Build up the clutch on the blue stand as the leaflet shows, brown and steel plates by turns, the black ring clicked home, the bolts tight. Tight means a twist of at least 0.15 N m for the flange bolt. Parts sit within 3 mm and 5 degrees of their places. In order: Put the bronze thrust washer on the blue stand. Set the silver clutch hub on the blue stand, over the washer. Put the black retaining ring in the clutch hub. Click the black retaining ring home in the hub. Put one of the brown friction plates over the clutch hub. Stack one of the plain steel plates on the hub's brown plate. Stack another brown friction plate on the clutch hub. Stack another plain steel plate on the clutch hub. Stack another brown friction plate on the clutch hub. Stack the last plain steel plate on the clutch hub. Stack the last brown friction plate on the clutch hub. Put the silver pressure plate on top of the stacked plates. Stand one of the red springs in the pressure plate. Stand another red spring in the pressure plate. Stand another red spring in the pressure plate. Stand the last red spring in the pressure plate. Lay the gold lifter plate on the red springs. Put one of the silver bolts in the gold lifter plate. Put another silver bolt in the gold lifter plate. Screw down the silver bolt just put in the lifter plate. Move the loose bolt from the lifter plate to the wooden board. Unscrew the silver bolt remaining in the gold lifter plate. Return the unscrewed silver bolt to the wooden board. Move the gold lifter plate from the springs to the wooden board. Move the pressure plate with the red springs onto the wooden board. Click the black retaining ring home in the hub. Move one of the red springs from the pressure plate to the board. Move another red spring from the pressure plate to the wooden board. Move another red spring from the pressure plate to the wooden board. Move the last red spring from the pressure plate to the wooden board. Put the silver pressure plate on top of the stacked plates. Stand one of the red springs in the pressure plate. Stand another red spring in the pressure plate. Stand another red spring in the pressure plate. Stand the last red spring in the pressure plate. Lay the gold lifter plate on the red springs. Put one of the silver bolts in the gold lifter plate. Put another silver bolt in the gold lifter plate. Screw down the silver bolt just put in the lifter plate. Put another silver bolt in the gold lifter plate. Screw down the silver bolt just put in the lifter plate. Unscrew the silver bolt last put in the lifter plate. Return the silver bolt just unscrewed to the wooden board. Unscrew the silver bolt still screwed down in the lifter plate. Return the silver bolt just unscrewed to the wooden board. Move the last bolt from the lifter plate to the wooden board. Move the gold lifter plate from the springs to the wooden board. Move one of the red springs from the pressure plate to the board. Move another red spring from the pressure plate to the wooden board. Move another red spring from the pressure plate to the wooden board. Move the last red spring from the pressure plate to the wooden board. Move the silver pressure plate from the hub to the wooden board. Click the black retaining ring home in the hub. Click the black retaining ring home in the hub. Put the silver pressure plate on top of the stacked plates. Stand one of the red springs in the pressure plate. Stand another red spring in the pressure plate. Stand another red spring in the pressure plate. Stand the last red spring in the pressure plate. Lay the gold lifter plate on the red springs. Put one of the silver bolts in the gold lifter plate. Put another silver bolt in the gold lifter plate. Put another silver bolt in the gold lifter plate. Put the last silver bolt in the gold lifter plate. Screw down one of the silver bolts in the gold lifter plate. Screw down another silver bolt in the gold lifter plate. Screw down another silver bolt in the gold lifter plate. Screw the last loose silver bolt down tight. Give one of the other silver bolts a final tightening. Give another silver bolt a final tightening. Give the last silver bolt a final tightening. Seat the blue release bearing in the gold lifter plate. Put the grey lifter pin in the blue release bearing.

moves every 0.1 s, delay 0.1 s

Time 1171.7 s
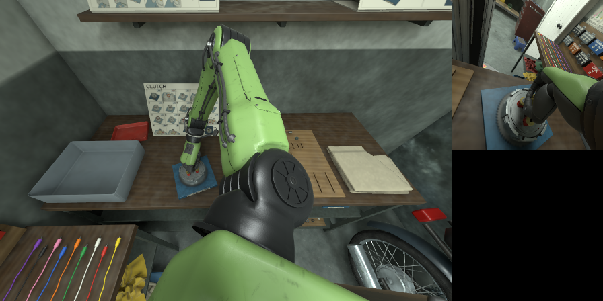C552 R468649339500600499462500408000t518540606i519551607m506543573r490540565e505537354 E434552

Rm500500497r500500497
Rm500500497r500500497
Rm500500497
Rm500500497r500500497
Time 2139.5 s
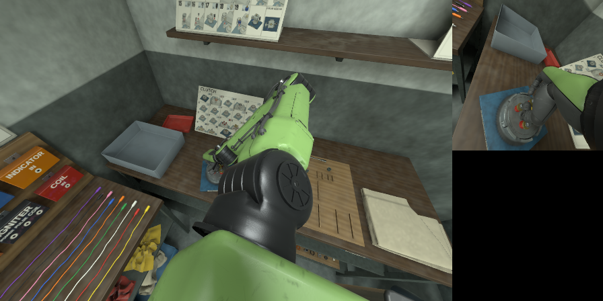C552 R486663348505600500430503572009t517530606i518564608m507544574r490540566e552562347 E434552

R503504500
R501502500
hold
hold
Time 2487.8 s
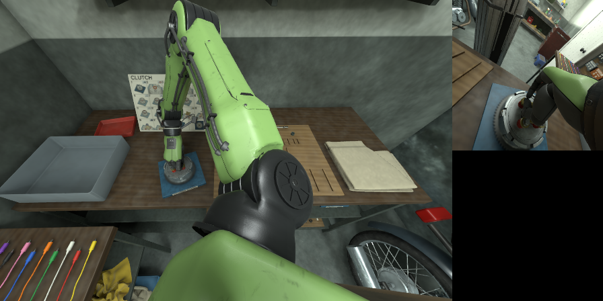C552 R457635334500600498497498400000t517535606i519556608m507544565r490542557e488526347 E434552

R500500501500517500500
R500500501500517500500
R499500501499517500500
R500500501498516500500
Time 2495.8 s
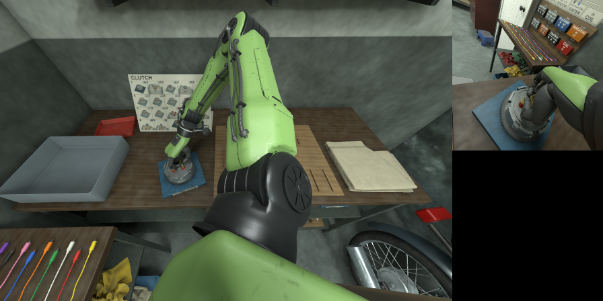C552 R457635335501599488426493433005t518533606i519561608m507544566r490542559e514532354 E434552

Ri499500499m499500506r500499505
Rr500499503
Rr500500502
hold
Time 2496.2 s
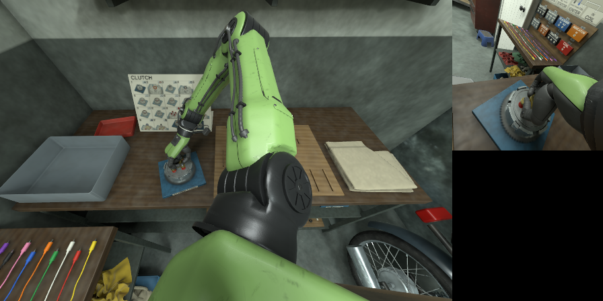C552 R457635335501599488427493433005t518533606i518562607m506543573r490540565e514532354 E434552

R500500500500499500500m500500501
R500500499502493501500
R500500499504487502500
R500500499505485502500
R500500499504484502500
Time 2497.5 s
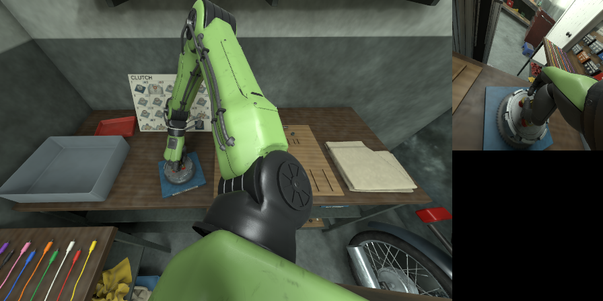C552 R457635334500600499478499402005t518533606i518562607m506543574r490540566e495526349 E434552

R500500500499484500500
R500500500498485500500
R500499499497485499500
R500499499497485499500
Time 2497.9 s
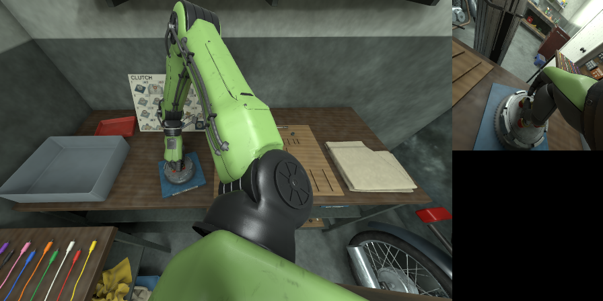C552 R457635334500600497502497400005t518533606i518562607m506543574r490540566e487526347 E434552

R500500500498491500500
hold
hold
R500500500500500500500t500504500i500496500
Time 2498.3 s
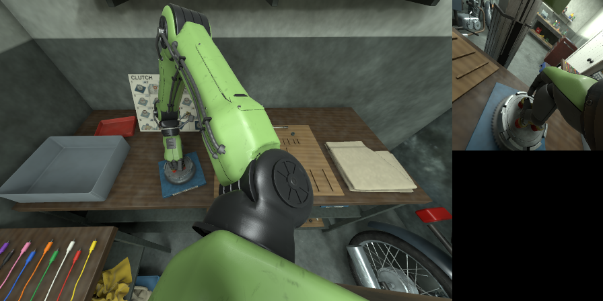C552 R457635334501600495513495401005t518533606i518562607m506543574r490540566e482527345 E434552

hold
Ri501495500
Rt500498500i501495500
Rt500497500i501495500
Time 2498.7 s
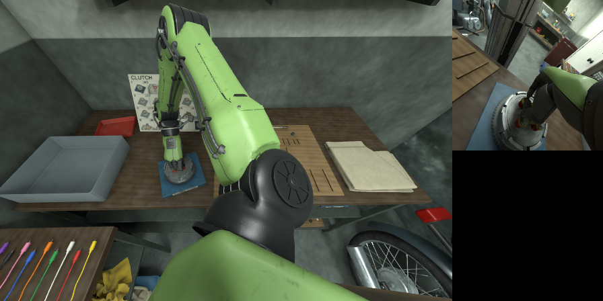C552 R457635334501600495513495401000t518536606i519558608m506543574r490540566e482527345 E434552

Rt500498500i500500499
Rt500502499i500498498m500500499r500500499
Rt500506497i500495496m500500497r500500497
Rt501507497i501493497
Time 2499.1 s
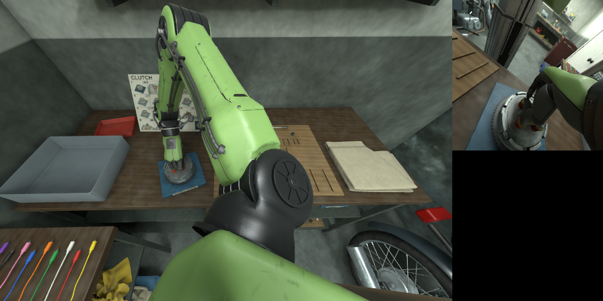C552 R457635334501600495513495401000t518535606i519556607m506543574r490540565e482527345 E434552

Rm500500497r500500497
Rt501507497i502492496m500500497r500500497
Rm500500497
R500501500500501500500t500508496m500500497r500500497
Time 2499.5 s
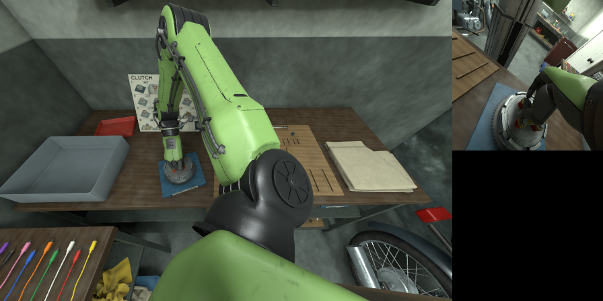C552 R457635334501600495513495401000t519535606i519556608m506543569r490540561e482527345 E434552

R500501500501507500500m500500497r500501497
R500501501503513500500
R501500501503516500500m500500497r500501498
R501500501502517500500
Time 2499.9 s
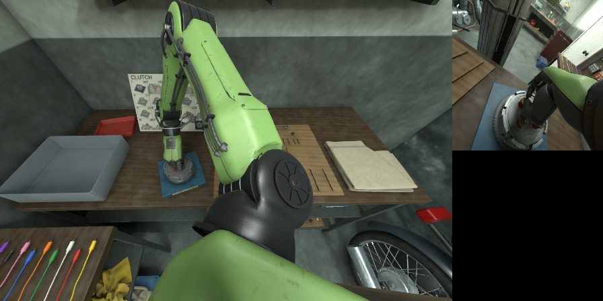C552 R457635334500600498501498400000t518536606i520556608m506543566r490541558e485526346 E434552

R500501500501518500500m500501498r500501498
R500501501501518500500
R500500501500517500500
R500500501499517500500m500501499r500501499
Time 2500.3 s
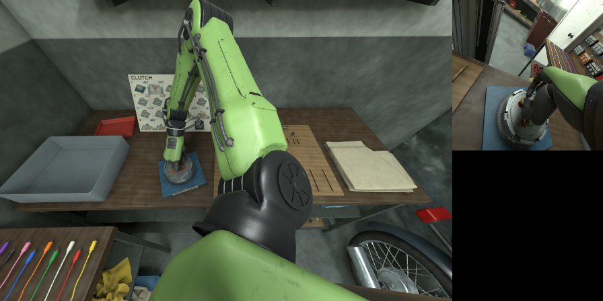C552 R457635335500600500475500403000t518536606i520556608m506544564r490542556e494526349 E434552

R500501501498517500500
R501501501497517500500
R501500501497516500500
R500500501496516499500
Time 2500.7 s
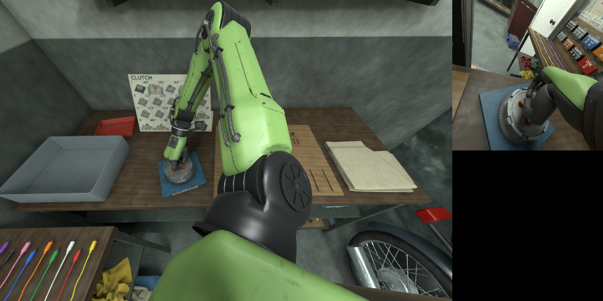C552 R457635335500600497451497413000t518536606i520556608m506545563r490543555e503527352 E434552

R500501501496517499500
R500501501495517499500
R500500501494516498500
R500501501494515498500t500505498i500494497
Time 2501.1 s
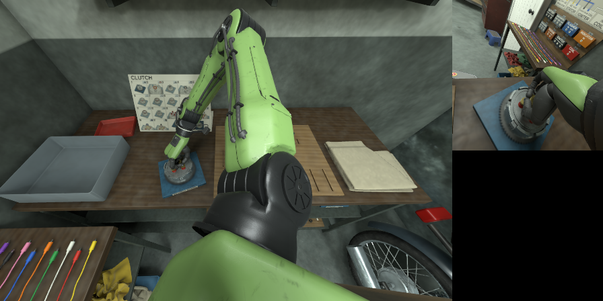C552 R457635335500600490431493428000t518536606i520556608m506545563r490543555e512531353 E434552

R500501501496509499500t500502499i500498499
Rt500499500i500501500
Rt500497500i500502500
Rt500496501i500504500
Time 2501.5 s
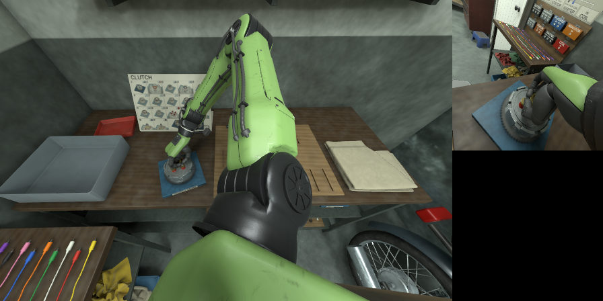C552 R457635335501599485423491436000t518536606i520557608m506545563r490543555e516533354 E434552

Rt500498500i500504500m500500501r500499501
Rt500499500i499503500m500499505r500498505
Rm500500506r500498508
Rm500500506r500498508
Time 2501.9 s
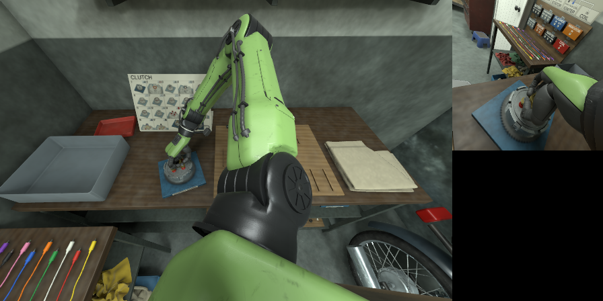C552 R457635335501599485424491436005t518533606i519561608m506544566r490542558e516533354 E434552

Rm500500506
Ri499500500m500499505r500500503
hold
Rr500500501
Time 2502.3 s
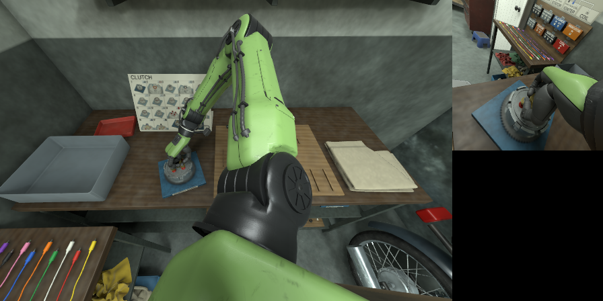C552 R457635335501599485424491436005t518533606i518561608m506544573r490541565e516533354 E434552

R500500500501499500500m500500501
R500500499503493500500
R500499499505487501500
R499499499506484502500
R500500498505484502500
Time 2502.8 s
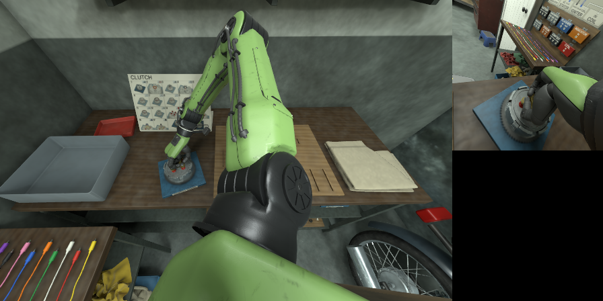C552 R457635335501599489430493429005t518533606i518561608m506544574r490540566e513531353 E434552

R501500498504484501500
R500499499504484501500
R500499500504483501500
R500500499503483500500
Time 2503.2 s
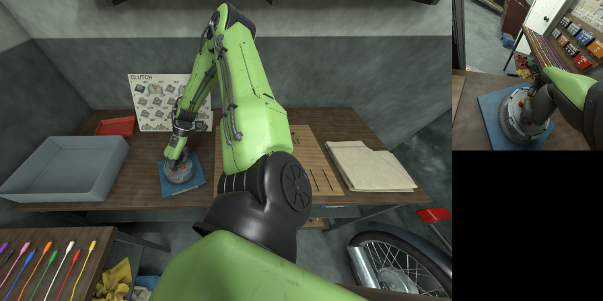C552 R457635335500600496450497413005t518533606i518561608m506544574r490540566e505528352 E434552

R500500499502484500500
R500500499501484500500
R500500499500484500500
R500500499499483500500
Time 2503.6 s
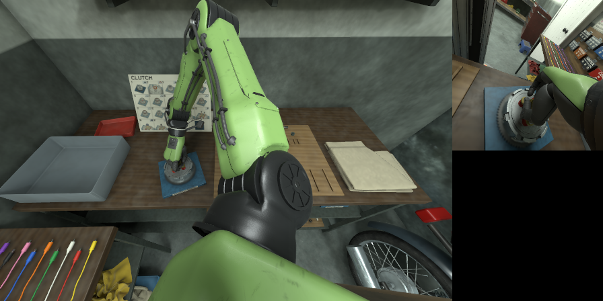C552 R457635335500600500473500404005t518533606i518561608m506544574r490540566e496526349 E434552

R500500500499483500500
R500500500499484500500
R500499499497484500500
R500500499497485500500
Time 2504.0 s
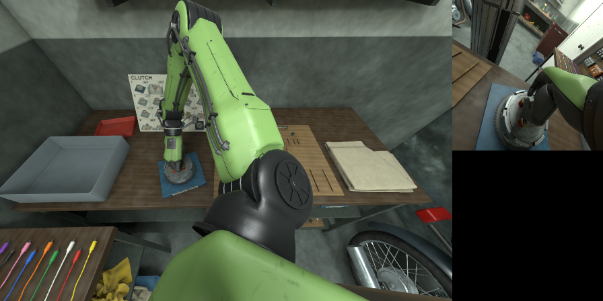C552 R457635334500600498498499400005t518533606i518561608m506544574r490540566e487526347 E434552

R500500500498490500500
hold
hold
Rt500504501i501495500
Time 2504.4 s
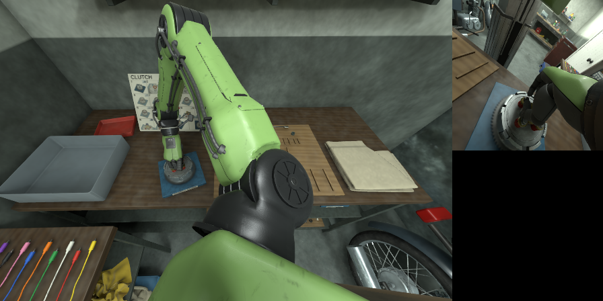C552 R457634334501600495513495401005t518533606i518561608m506544574r490540566e482526345 E434552

hold
Rt500504500i501495499
Ri501495500
Rt500498499i500499499
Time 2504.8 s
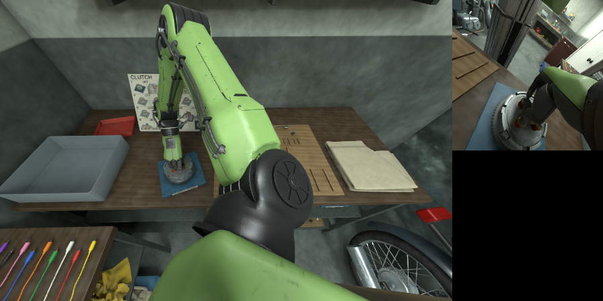C552 R457634334501600495513495401000t518536607i519557608m506544574r490540566e482526345 E434552

Rt500501498i500496498m500500499r500500499
Rt500503497i500495496m500500497r500500497
Rt500505498i501494497
R500500500501501500500i501493497m500500497r500500497
R500500500502507500500t501506497i502492496m500500497r500500497
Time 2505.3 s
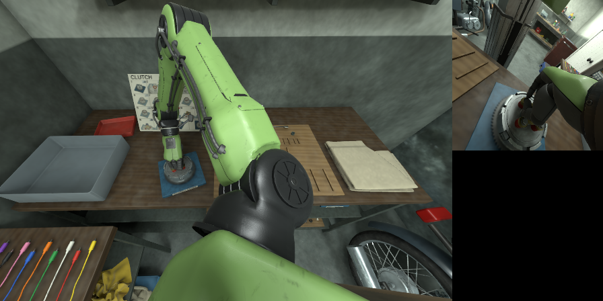C552 R457634334501600495513495401000t518535606i519556608m506544571r490540563e482526345 E434552

R500500501503513500500t501507497m500500497
R500500501503515500500t501508496m500500497r500500497
R500500501502516500500m500500497r500501497
R501500501501516500500
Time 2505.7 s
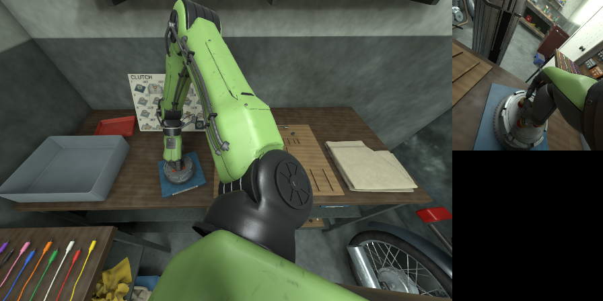C552 R457634334500600499494499400000t518535606i520555608m506544568r490540560e487525347 E434552

R501500501501516500500m500500497r500501498
R501500501500516500500
R501500501499516500500i500492495m500500497r500501498
R500500501498516500500
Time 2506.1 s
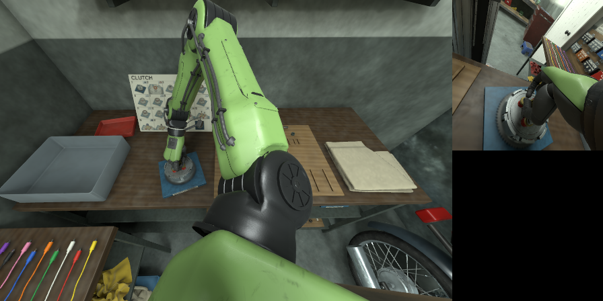C552 R457635335500600500471500404000t518536606i520556608m506544565r490542557e496526350 E434552

R500500501498516500500
R500500501498516499500
R500500501497516499500
R500500501496515499500
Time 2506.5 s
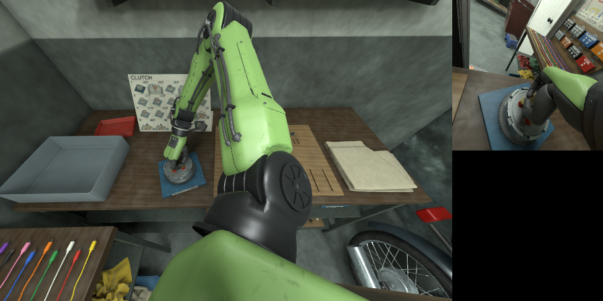C552 R457635335501600496449497414000t518536606i518556608m506544563r490542556e504528352 E434552

R500500501496515499500
R500501501495516498500
R500501501495515498500t501505497i502493496m500501500r500501500
R500500501497509499500t500502499i500498499r500501500
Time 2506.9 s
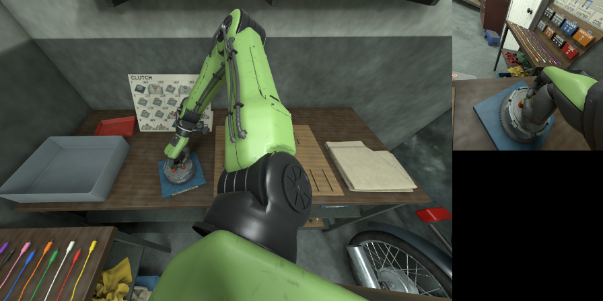C552 R456635335502599489430493429000t518536606i518556608m506544563r490542556e512530353 E434552

Rt500499500i500501500m500499500r500499500
Rt500498500i499502500m500499500r500499500
Rt500496500i500504500
Rt500498501i499505500m500500502r500500502
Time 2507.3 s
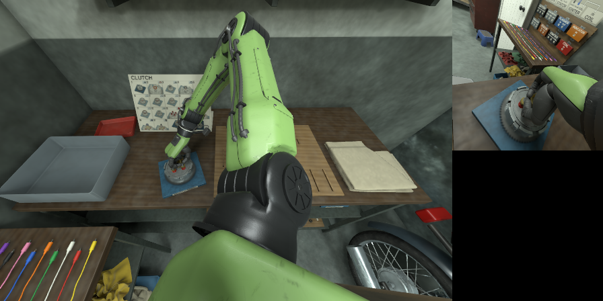C552 R457635335501599488426493433001t518535606i518557608m506544563r490542556e514532354 E434552

Rm500500506r500499505
Rm500500508r500499505
Rr500499506
Rm500500502r500499505
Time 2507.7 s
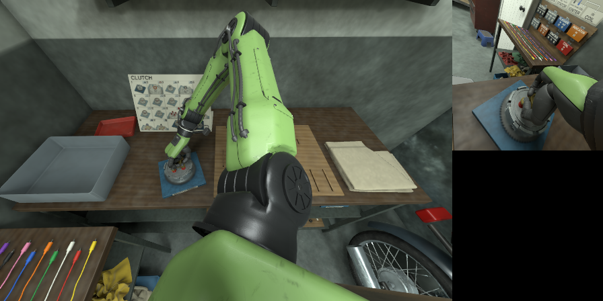C552 R457635335501599488426493433004t518533607i518562608m506543570r490541561e514532354 E434552

Rm500500502r500499504
Rm500500502
Rr500500501
R500500500500499500500m500500502
R500500499502493501500m500500502
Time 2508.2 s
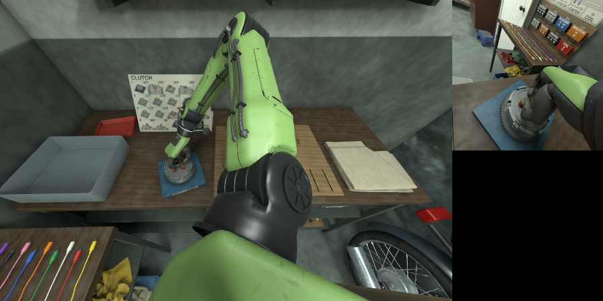C552 R457635335501599488427493433005t518533607i518562609m506543572r490540565e514532354 E434552

R500500499504487502500
R499500499505485502500i500499499
R499500499504484501500
R500500499504484501500
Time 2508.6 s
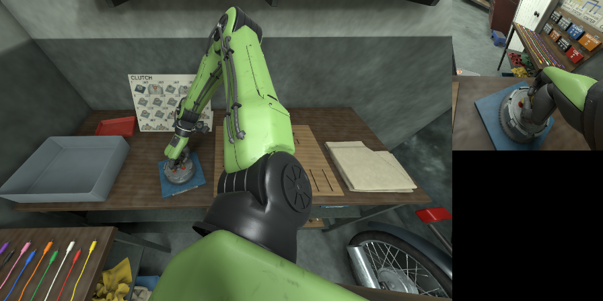C552 R457635335501600494440495420004t518533607i518562608m506543574r490540566e510530353 E434552

R500500499503485501500
R500500499502485501500
R500500499502484501500
R500500499502484500500
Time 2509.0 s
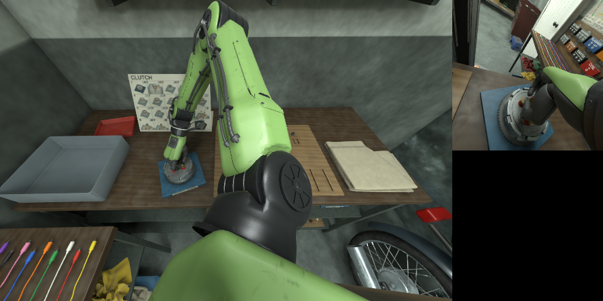C552 R457635335500600498461498408004t518533607i518561608m506543574r490540566e502527351 E434552

R500500499501484500500
R500500499500484500500
R500500499500484500500
R500500499499484500500
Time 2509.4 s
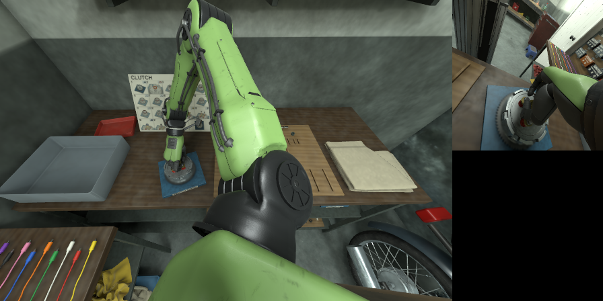C552 R457635334500600499484499401004t518533607i518561608m506543574r490540566e493526349 E434552

R500500500498484499500
R500500500497485499500
R500500500497486500500
R500500500498491500500
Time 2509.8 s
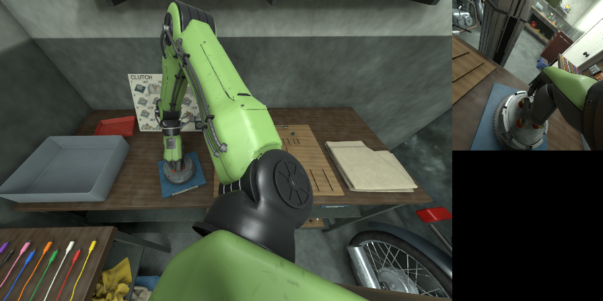C552 R457635334501600496508496400004t518533607i518561608m506543574r490540566e485526346 E434552

hold
hold
Rt500504500i501496500
Ri501495500
hold
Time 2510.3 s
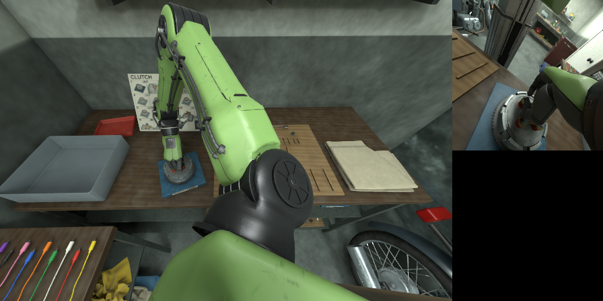C552 R457634334501600495513495401003t518534607i518561608m506543574r490540566e482526345 E434552

Rt500497500i500495500
Rt500498499i500499499
Rt500501498i500497498m500500499r500500499
R500500500t500506497i501495496m500500497r500500497
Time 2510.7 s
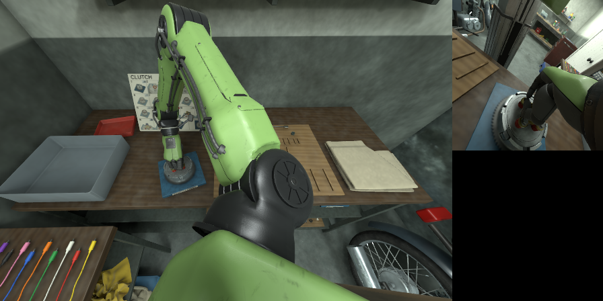C552 R457634334501600495513495401000t518534606i519556608m506543574r490540565e482526345 E434552

Rt500507497i501493496
Rm500500497r500500497
Rt501507497i502492496m500500497r500500497
Rm500500497
Rm500500497r500500497
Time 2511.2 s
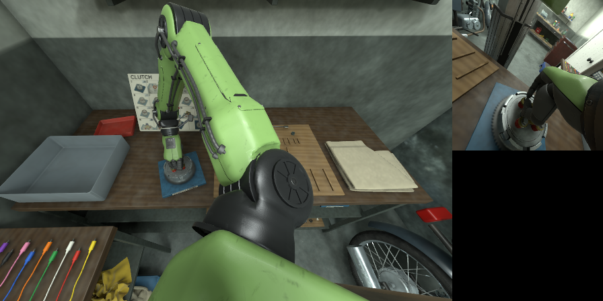C552 R457634334501600495513495401000t518535606i519556608m507543570r490540562e482526345 E434552

R501500500501501500500m500500497r500501497
R501500500502507500500
R501500500503513500500m500500497r500501498
R500501500502516500500
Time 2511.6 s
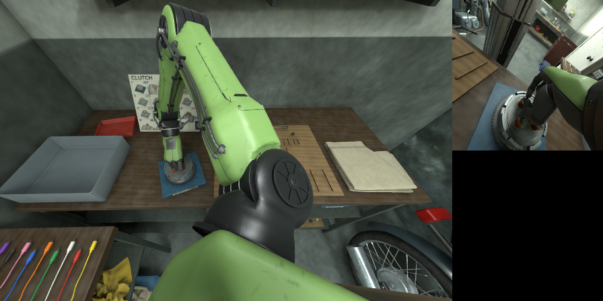C552 R457635334501600497509497400000t518535606i520556608m507543566r490541558e483526345 E434552

R500500501502517501500
R500500501501517500500m500501498r500501499
R501500500500517500500
R500500500500517500500
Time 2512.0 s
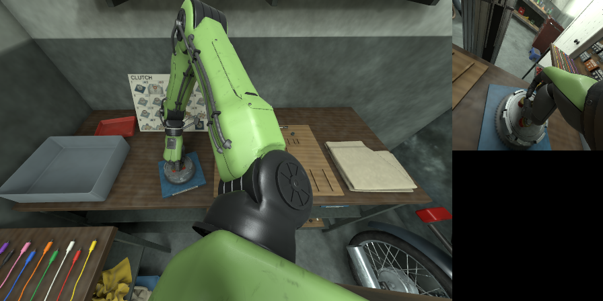C552 R457635335500600500485500401000t518536606i520556608m507544564r490542557e491525348 E434552

R501500501499517500500
R501500501499517500500
R500500501498517500500
R500500501497517499500
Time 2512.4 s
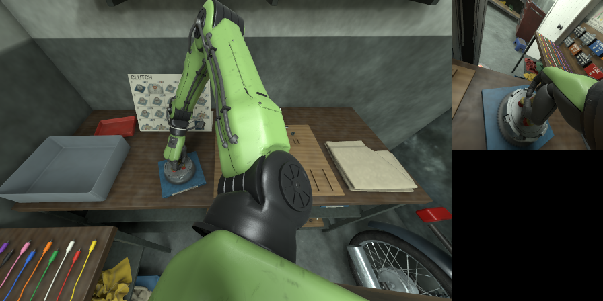C552 R457635335500600499460499408000t518536606i520556608m507544563r490542556e501527351 E434552

R500500501496517499500
R500500501496517499500
R500501501495516499500
R501501501495516499500
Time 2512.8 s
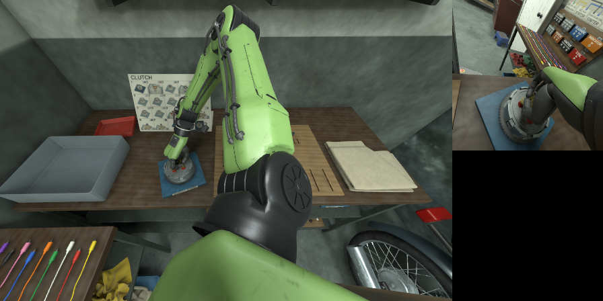C552 R456635335501600493438495422000t518536606i520556608m507544563r490542556e509529353 E434552

R501500501495515498500t500505498i500494497r500501500
R500500500496510499500t500502499i500498499r500501500
R500500500t500499500i500501500r500499500
R500500500500500500500t500497500i500502500r500499500
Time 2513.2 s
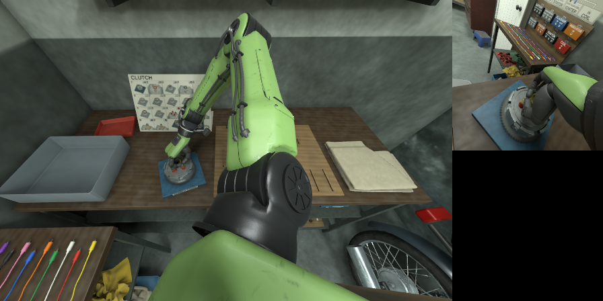C552 R457635335501599486423492436000t518536606i519556608m507544563r490543556e516533354 E434552

Rt500496501i500504500
R500500500t500498500i500505500m500500502r500500501
Rt500499500i499503500m500499506r500499505
Rm500498507
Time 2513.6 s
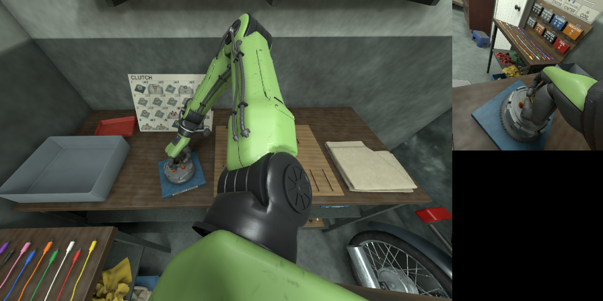C552 R457635335501599486423492436004t518533606i520560608m507544563r490542556e516533354 E434552

Rm500499507r500499506
Ri499500500m500500505r500499505
Rm500501504r500499504
hold
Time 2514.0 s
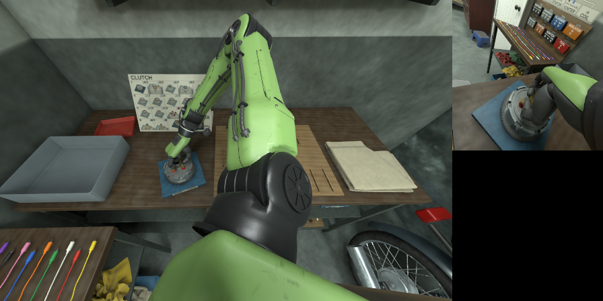C552 R457635335501599486423492436004t518533606i518561608m507543572r490541563e516533354 E434552

Rr500500501
R500500500500499500500r500500501
R500500499503493501500
R499500499505487502500
R499500498506484501500
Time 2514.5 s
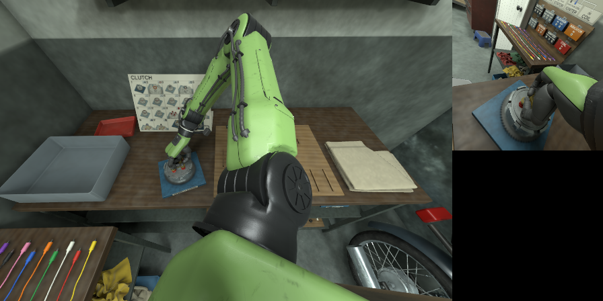C552 R457635335501599488426492433004t518533606i518561608m507543574r490540566e515532354 E434552

R499500498505484501500
R500500499504484501500
R500500499504483501500
R500500499503483501500
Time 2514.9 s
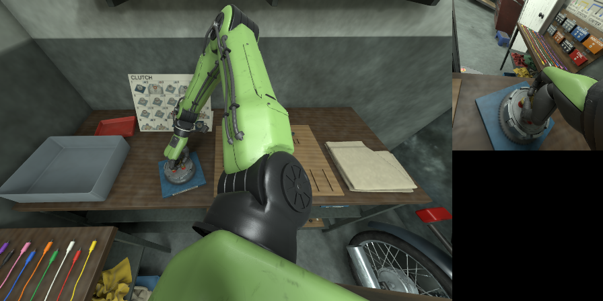C552 R457635335501600495444497417004t518533606i518561608m507543574r490540566e507529352 E434552

R500499499502484501500
R500500499502483500500
R500500499501483500500
R500500499500484500500
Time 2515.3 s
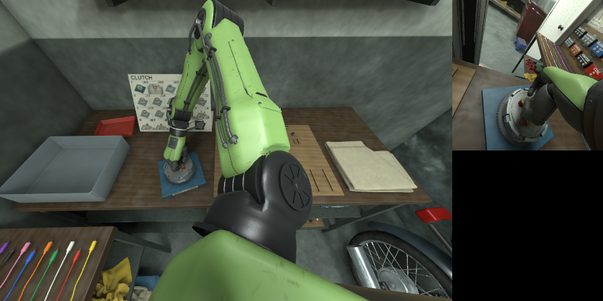C552 R457635334500600500468500405004t518533606i518561608m507543574r490540566e498526350 E434552

R500500500500484500500
R500500500499483500500
R500500499498483500500
R500500499498484500500
